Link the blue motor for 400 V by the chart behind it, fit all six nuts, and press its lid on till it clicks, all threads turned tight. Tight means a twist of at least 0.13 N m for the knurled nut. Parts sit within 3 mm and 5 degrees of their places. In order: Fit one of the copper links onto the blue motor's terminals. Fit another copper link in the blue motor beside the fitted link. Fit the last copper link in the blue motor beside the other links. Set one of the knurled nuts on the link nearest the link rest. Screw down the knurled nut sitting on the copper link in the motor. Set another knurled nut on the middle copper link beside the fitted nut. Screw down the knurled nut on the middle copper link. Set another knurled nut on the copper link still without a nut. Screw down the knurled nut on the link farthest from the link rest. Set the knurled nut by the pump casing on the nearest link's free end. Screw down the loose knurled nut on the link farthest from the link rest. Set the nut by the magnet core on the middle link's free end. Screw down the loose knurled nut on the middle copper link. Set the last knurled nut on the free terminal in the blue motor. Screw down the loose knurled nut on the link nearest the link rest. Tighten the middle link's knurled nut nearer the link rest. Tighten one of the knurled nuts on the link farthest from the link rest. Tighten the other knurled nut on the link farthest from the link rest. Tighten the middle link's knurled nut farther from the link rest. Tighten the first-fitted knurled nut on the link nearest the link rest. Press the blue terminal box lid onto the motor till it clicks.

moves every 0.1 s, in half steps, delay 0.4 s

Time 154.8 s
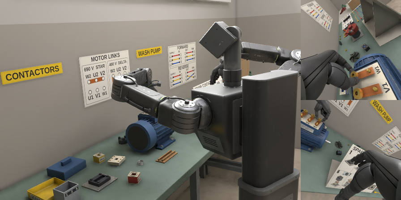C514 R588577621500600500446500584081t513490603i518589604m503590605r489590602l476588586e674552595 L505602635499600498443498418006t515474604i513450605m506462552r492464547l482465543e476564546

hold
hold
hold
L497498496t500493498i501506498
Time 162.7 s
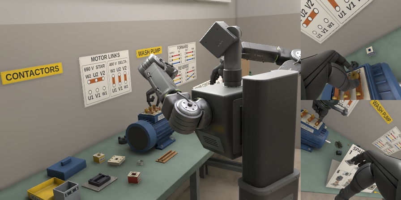C514 R588577621500600500446500584081t513490603i518589604m503590605r489590602l476588586e674552595 L504602635500600500597500474013t513478604i513443605m505464562r492466555l482467549e505543556

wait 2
Lt500496500i500505500
hold
Lt499496500i500505500
L500498498500508500500t500497500i500501500
L500498498500546500500t500497500e459496480
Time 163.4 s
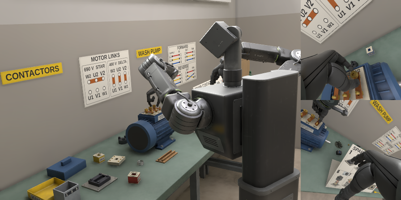C514 R588577622500600500446500584081t513490603i518589604m503590605r489590602l476588586e674552595 L505602635500600500597500474012t513478604i513443605m505464562r492466556l482467550e505543556

L500498498500588500500t500498500i500505499
L497498496500618500500t500494498i501510497m500500499r500500498l500500499
L497498494500632500500t501489496i502514495m500500497l500500498
L499498494502638500500r500500497l501500498
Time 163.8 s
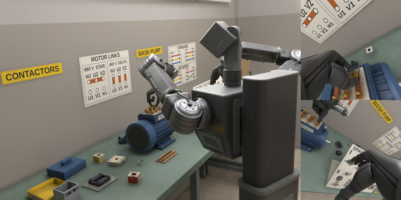C514 R588577622500600500446500584081t513490603i518589604m503590605r489590602l476588586e674552595 L505602635500600500596500471007t513474604i513446606m505464562r492466556l482467550e504542555

L501498496502640500500t499488496i502512496m500500497l501500498
L499496496502640498500t499489497m500500497r500500498l501500498
L500496498502640498500i502513496r500500498l500500498
L498496498502638498500t500490497m500500497r500500498l500500498
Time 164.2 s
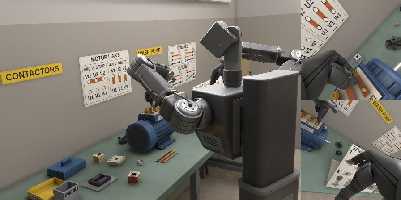C514 R588577621500600500446500584081t513490603i518589604m503590605r489590602l476588586e674552595 L505602635500600499552499415005t514473604i513448605m505463560r492466554l482467548e487543546

L498498498504638497500
L498498498504640497500m500500498r500500498l500500498e527578548
L500498498504634497500t500489496m500500498r500500498l500499498
L501498496504598497500
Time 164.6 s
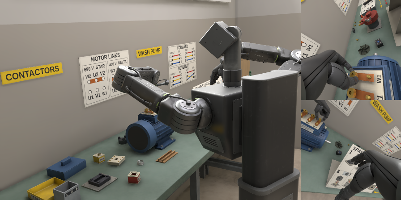C514 R588577621500600500446500584081t513490603i518589604m503590605r489590602l476588586e674552595 L505602635499600498476498403005t513473604i513448605m505463557r492467551l482467546e476556542

hold
L501498496502522498500t498488496m500499499r500499499l500499499
Lt498490497i502510497m500499499
Lt497494498i501506498
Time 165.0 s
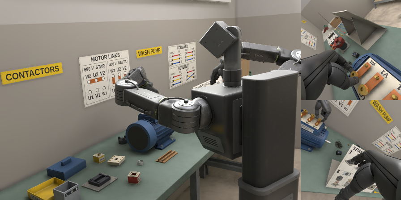C514 R588577622500600500446500584081t513490603i518589604m503590605r489590602l476588586e674552595 L505602635500600500418499443005t515473604i513449605m505463554r492467549l482466544e481567551

Lt498495499i501505499m500500501r499498500l500500501
hold
Lm500500502r500499501l500500502
L499498496
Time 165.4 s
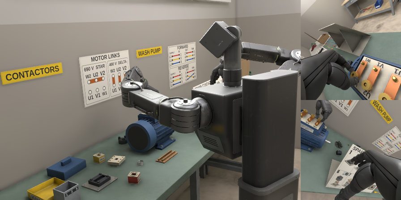C514 R588577621500600500446500584081t513490603i518589604m503590605r489590602l476588586e674552595 L505602635501600500413501451006t514474604i513449605m505462553r492466548l482466543e483568552

L497498496
hold
hold
hold
Lt499497499i500503499
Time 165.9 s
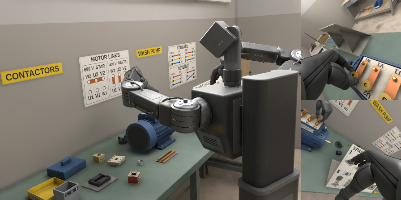C514 R588577622500600500446500584081t513490603i518589604m503590605r489590602l476588586e674552595 L505602635500600500413501451006t513474604i513448606m505462555r492464549l482465545e484568552

L498498498500494502500t500501500i500501500
L498498498500456502500i500499500e467482470
L497498496500412502500t500502500i500498500
L499498494500380500500t500502500i500498500
L501498492502366498500t500503500i500497500e471414444
L503498493504362497500i500497500
L505498495504360497500
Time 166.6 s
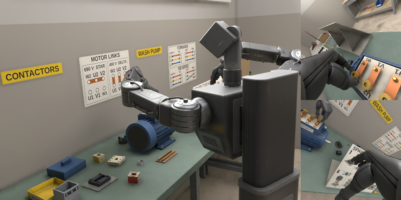C514 R588577622500600500446500584081t513490603i518589604m503590605r489590602l476588586e674552595 L504602636499600500420499441008t513475605i513447606m505462555r492464549l482465545e479565549

L501498496504358497500m500500502r500501502l500501502
L500498498504358499500m500499503r500501504e576438533
L498496498502356500500t499500500m500501505r500500503
L498496498502356502500m500501504r500500503l500500501
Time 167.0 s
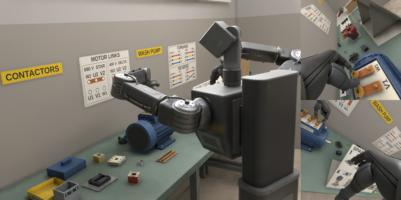C514 R588577621500600500446500584081t513490603i518589604m503590605r489590602l476588586e674552595 L504602635499600499481498402013t513478604i513443606m505462555r492464549l482465545e478550541

L500496498502356502500m500501503l500500501
L502498498500364502500m500500502l500500501e628506570
L505498495500402502500m500500502r500501502l501501503
L505496495500444502500e573500530
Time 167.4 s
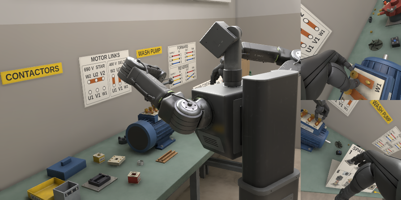C514 R588577621500600500446500584081t513490603i518589604m503590605r489590602l476588586e674552595 L504602635501600499565499424013t513478604i513443606m505463560r492465553l482466547e490542548

hold
hold
R497498496
hold
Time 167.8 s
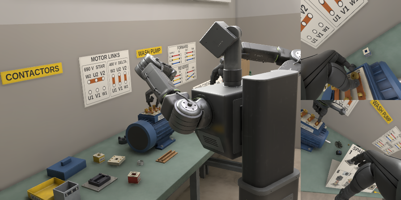C514 R588577622500600500446500584081t513490603i518589604m503590605r489590602l476588586e674552595 L504602635500600500596500472013t512478604i513443606m505463562r492466555l482467549e506542556

Lt500495500i500507500
L502500498
L502500498500502500500t500495500i500507499
Li500505499
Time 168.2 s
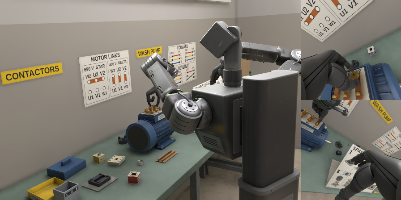C514 R588577621500600500446500584081t513490603i518589604m503590605r489590602l476588586e674552595 L504602635500600500598500478013t512478604i513443606m505463562r492466555l482467550e508542557

L499500496500526500500t501496499i501508498e468502491
L499500496500568500500t501491497i502512496m500500498r500500498l500500498e427498468
L499498496500608498500t502487496i503515495m500500497
L499498496500630498500t501488496r500500497l501500498
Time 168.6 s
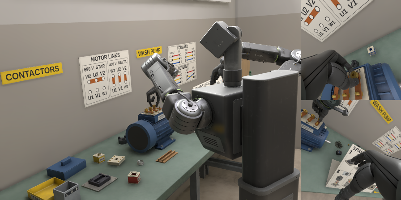C514 R588577622500600500446500584081t513490603i518589604m503590605r489590602l476588586e674552595 L505602635500600500597500478007t512475605i513448606m505463562r492466555l482467550e508542557

L501496496502638498500m500500497l501500498e392514437
L502498498502642500500m500500497r500500498
L502496498502642500500r500500498l500500498
L500496498502642500500m500500497r500500498l500500498
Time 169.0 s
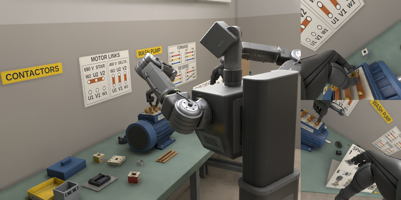C514 R588577621500600500446500584081t513490603i518589604m503590605r489590602l476588586e674552595 L504602635500600499576499435005t513474604i514449606m505463560r492466553l482467548e494541550

L499498496502642498500
L498498498504642497500m500500498r500500498l500500498e472600514
L498498498504642497500m500500498r500500498l500499498
L498498498504642497500e548570568
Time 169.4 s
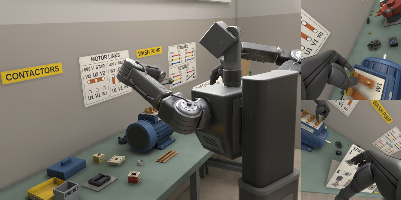C514 R588577622500600500446500584081t513490603i518589604m503590605r489590602l476588586e674552595 L505602635499600498516498401005t512473604i514448606m505463557r492466551l483467546e479549542

L501498496504620497500
L501498496504578497500m500499499r499499499l500499499
L501498494502538498500
hold
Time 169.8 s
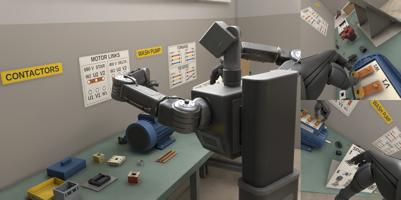C514 R588577621500600500446500584081t513490603i518589604m503590605r489590602l476588586e674552595 L504602635499600499433498426005t513474604i514449606m505463554r492467549l482467544e478564547

hold
Lr500499499l500499500
Lt501491497i501511496
Lt500497499i500504499r500499500l501500500
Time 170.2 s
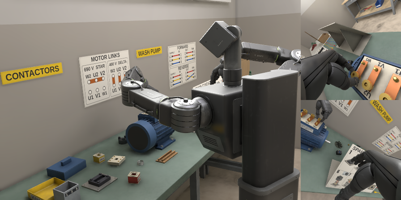C514 R588577622500600500446500584081t513490603i518589604m503590605r489590602l476588586e674552595 L505602635500600500412500452006t513474604i514449606m505462553r492466548l482466543e484567553

L499498496500492502500t500501500i500499500r500501501l500501500
L497498496500456502500t500501500i500499500
L497498496500412502500t500502500i500498500e443466442
L499498496500378500500t500502500i500498500
L501498494502364498500t500504500i500496500e471410442
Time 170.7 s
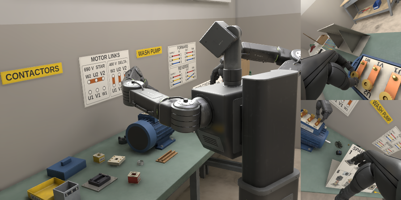C514 R588577622500600500446500584081t513490603i518589604m503590605r489590602l476588586e674552595 L505602635500600500412500452007t513475604i514448606m505462553r492465548l482465543e484567553

L503498493504360497500t500501500
L503498495504360497500i500497499m500501503r500500502l501500501
L501498496504358497500t501500500i499499499m500500505l501501502
L500498498504358499500t500501500m500500505r500500504l501501505e568450532
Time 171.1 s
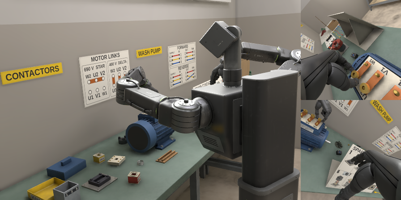C514 R588577621500600500446500584081t513490603i518589604m503590605r489590602l476588586e674552595 L504602635498600498453498412011t512477604i514445606m505462553r492466548l482466543e476559544

L498496498504356501500i499500500m500500505
L498496498502356502500m500500502e594492563
L500496498502356502500m500500502r500500502
L501498496500362502500m500500502l500500502e630504572
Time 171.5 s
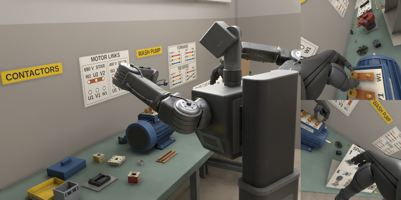C514 R588577621500600500446500584081t513490603i518589604m503590605r489590602l476588586e674552595 L505602635501600498529498404013t513478604i513442605m506463557r492466550l482467545e484543543

L503496495500400502500r500500502
L505496495500444502500r500500502e569502532
L503496495m500500501l500500501
hold
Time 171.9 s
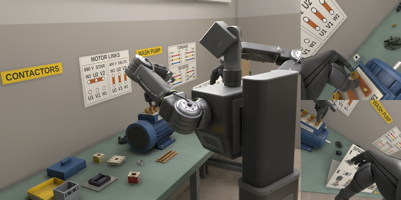C514 R588577622500600500446500584081t513490603i518589604m503590605r489590602l476588586e674552595 L504602635501600500589499455014t513479604i513442605m506463560r492466553l482467548e499542553

hold
hold
Lt500496500i500505500
hold
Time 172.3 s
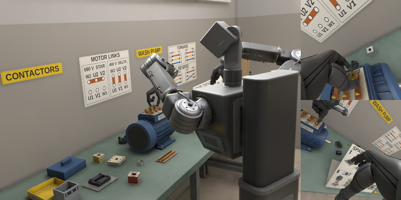C514 R588577622500600500446500584081t513490603i518589604m503590605r489590602l476588586e674552595 L505602635500600500597500477014t513479604i513442605m506463562r492466555l482467550e508542557

Lt500496500i500505500
L499498496500510500500t500497500i500505500
L499500496500546500500t500497501i500501500e448500479
L499500496500588500500t500499500i500503499
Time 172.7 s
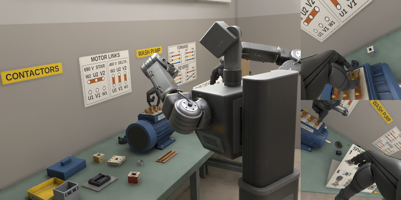C514 R588577622500600500446500584081t513490603i518589604m503590605r489590602l476588586e674552595 L505602635500600500597500477011t513477604i513444605m506463562r492466555l482467550e508542557

L499498496500622500500t500494498i501508497m500500499r500500499l500500499
L497498496500636500500t501490496i502513496m500500497r500500497l500500498
L499496496502642500500t501488496i502513496l501500498
L502496498502642498500i502513496m500500497l501500498e401546448
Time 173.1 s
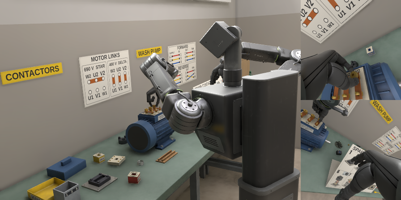C514 R588577622500600500446500584081t513490603i518589604m503590605r489590602l476588586e674552595 L505602635500600500591500458008t513474605i513446606m506463562r492466555l482467550e502542554

L502496498502642498500t499489497m500500497r500500498l501499498
L500496498504642497500r500500498
L498496498504642497500t500490497m500500497r500500498l500500498
L498496498504642497500
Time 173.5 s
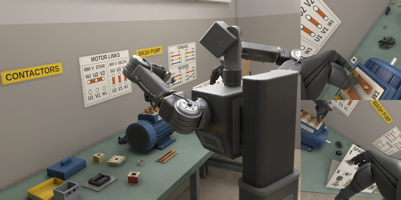C514 R588577621500600500446500584081t513490603i518589604m503590605r489590602l476588586e674552595 L505602635500600499545499410005t514473604i513448605m506463559r492466553l482467548e484545544

L498496498504642497500m500500498r500500498l500500498e531580556
L500496498504636497500t500489496m500500498r500500498
L501496496504600497500
hold
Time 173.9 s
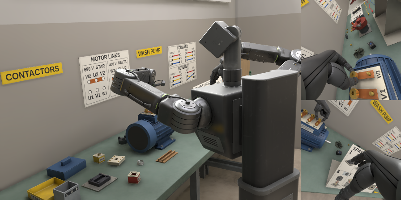C514 R588577622500600500446500584081t513490603i518589604m503590605r489590602l476588586e674552595 L505602635499600498467498406005t513473604i513448605m506463556r492466551l482466546e475559543

L501498494502522500500t499488496m500500498r500499499l500499499
hold
L499496496
L499496496
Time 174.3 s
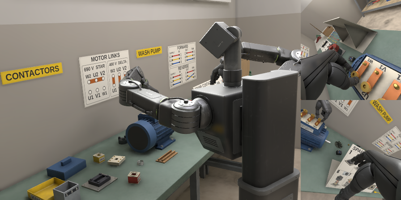C514 R588577622500600500446500584081t513490603i518589604m503590605r489590602l476588586e674552595 L505602635500600500414500450006t514474604i513449605m506463554r492466549l482466544e483567552

Lr499499499l500499499
Lt500494498i501506498r500499500
L499498496500502500500t500499500i500500501r500501500l500501500
L499498496500478500500t500501500i500499500r500501501l500501501
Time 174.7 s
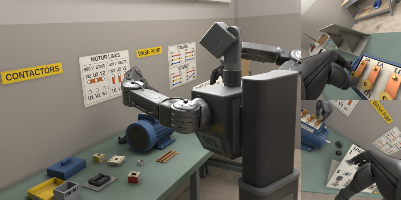C514 R588577622500600500446500584081t513490603i518589604m503590605r489590602l476588586e674552595 L505602635500600500412500452006t513474604i513449605m506463552r492465548l482465544e484567553

L499498496500434502500t500502500i500499500e451476455
L499498496500394502500t500502500i500498499
L499498494502370500500t500503500i500497500e454422434
L501498494504362497500t500502500
L503498493504360497500i500497500m500501503r500500502l500500501
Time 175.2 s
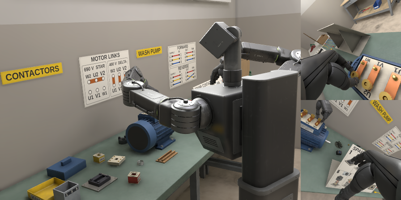C514 R588577622500600500446500584081t513490603i518589604m503590605r489590602l476588586e674552595 L505602635499600499419499442008t513476604i513447606m506463552r492466548l481466544e481566550

L503498495504360497500m500501505r500500503l501501503
L501498496504358497500e566430523
L498496498504356499500m499500505l500500503e571464542
L498496498502356502500m499500505r500500502l500500502
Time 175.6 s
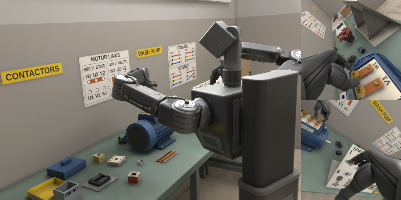C514 R588577621500600500446500584081t513490603i518589604m503590605r489590602l476588586e674552595 L504602635499600499480498402012t513478604i513444606m506463553r492466549l481466544e477552542

L498496498502356502500e601494568
L500500498500356502500m500500502r500500502l500500501e622504573
L503498495500380502500m500500502r500500502l500500501e621502563
L505496495500424502500
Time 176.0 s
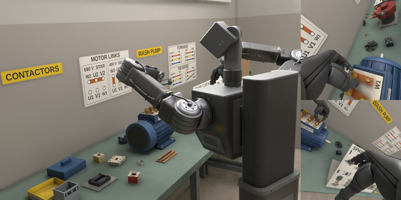C514 R588577621500600500446500584081t513490603i518589604m503590605r489590602l476588586e674552595 L505602635501600499556499417012t513478604i513442606m505464559r492466552l482466548e488543546

Lm500499501r500500502
L501496496500488500500
Ll501500501
hold
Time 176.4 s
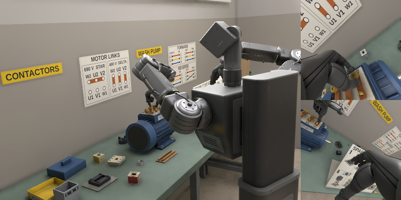C514 R588577622500600500446500584081t513490603i518589604m503590605r489590602l476588586e674552595 L504603635501600500594499467012t513478604i513442606m505464562r492466554l482466549e505542556

hold
Ll500501500
hold
Lt500496500i500506500
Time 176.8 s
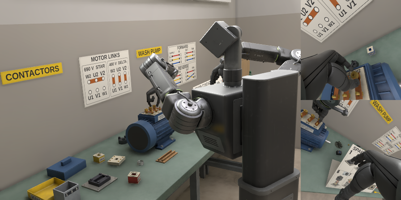C514 R588577621500600500446500584081t513490603i518589604m503590605r489590602l476588586e674552595 L504602635500600500597500476013t513478604i513442606m505463562r492466555l482466549e507543557

hold
Li500506500
L499498496500502500500t499497500i500506499
L499500496500526500500t499500500i500502499e472500490
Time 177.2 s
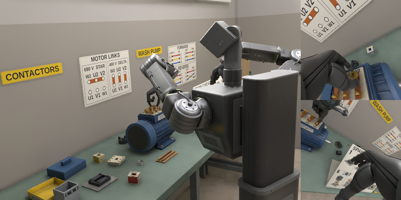C514 R588577622500600500446500584081t513490603i518589604m503590605r489590602l476588586e674552595 L505602635500600500597500476012t513477604i513443606m505463562r492466556l482467550e507543557

L499500496500568500500t500496499i501507498r500500499e431498468
L499500496500606500500t501491497i502511496m500500497r500500497l500499498
L499498496502630500500t501488496i502514495l501500498
L499496496502638498500i502513496e392516437
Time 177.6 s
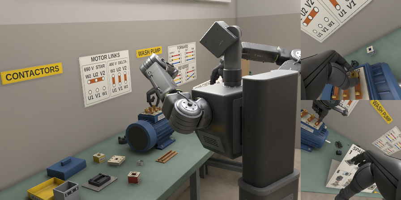C514 R588577622500600500446500584081t513490603i518589604m503590605r489590602l476588586e674552595 L505602635500600500596500473007t513475605i513447606m505463562r492466556l482467550e506542556

L501496496502642498500m500500497r500500498l501500498
L502496498502642500500r500500498
L500496498502642500500i502514495m500500497r500500498l500500498
L498496498504642499500
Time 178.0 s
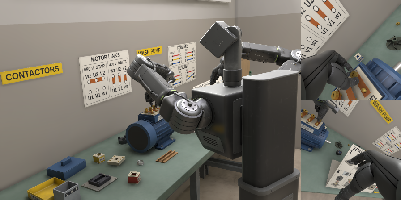C514 R588577621500600500446500584081t513490603i518589604m503590605r489590602l476588586e674552595 L504602635500600499553499415005t514473604i513448605m505463560r492466553l483467548e489543547

L498496498504642497500t501490497m500500498r500500498l500500498
L498498498502642498500e515586544
L500498498502642498500m500500498r500500498
L501498496504620497500
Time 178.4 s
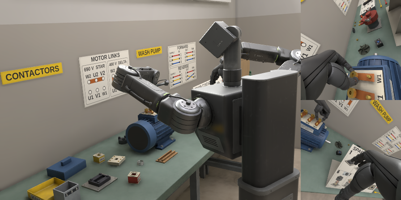C514 R588577622500600500446500584081t513490603i518589604m503590605r489590602l476588586e674552595 L505602635499600498485498401005t513473604i513448605m505463557r492466551l482467546e476554542

L501498496503578495500i502513496m500500498r500499498l500499499
L501498494502538498500
hold
hold
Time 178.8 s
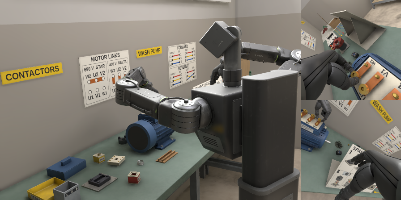C514 R588577622500600500446500584081t513490603i518589604m503590605r489590602l476588586e674552595 L505602635500600500417499445006t514474604i513449605m505463554r492466549l482467544e481566550

hold
Lt500491498i502510497r500499500l500499500
L499498496500494502500t500497499i501503499l500499500
L497498496500456502500t500501500i500499500r500501500l500501500e465480471
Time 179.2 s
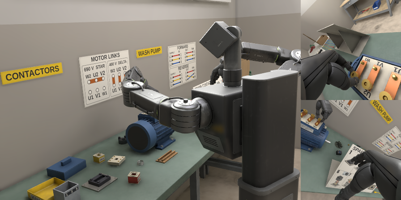C514 R588577622500600500446500584081t513490603i518589604m503590605r489590602l476588586e674552595 L505602635500600500412500453006t513474604i513449606m505463553r492465548l482466543e484568553

L497498496500412502500t500501500r500501500l500501500
L499498494500378500500t500502500i499498500
L501498494502364498500t500502500i499498500
L503498493504360497500t500503500i499497500e502398461
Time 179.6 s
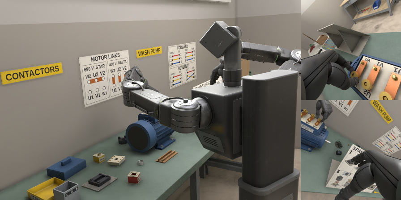C514 R588577622500600500446500584081t513490603i518589604m503590605r489590602l476588586e674552595 L505602635499600500415499448007t513475604i513448606m505463553r492465548l482465543e483567552

L503498495504360497500t500501500i500498500
L501498496504360497500i500497500m500501502r500500502l500500501
L499498496504358499500i500499499m500500504r500499504l501501504e567446530
L498496498504356501500t499501500m500500503r500500505
